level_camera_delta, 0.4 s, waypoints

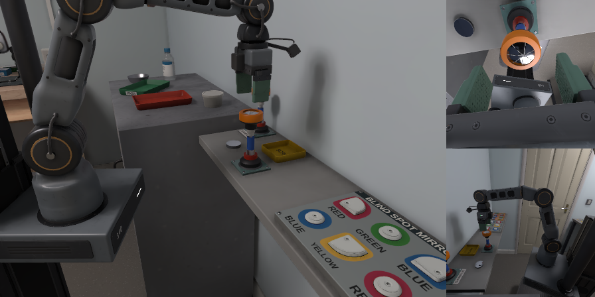R 65 192 752, -1 100 0, 36 0 -93, 81. Base. Camera 394, -1 41 91, 100 2 0

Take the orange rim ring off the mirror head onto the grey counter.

R497540499500499500493
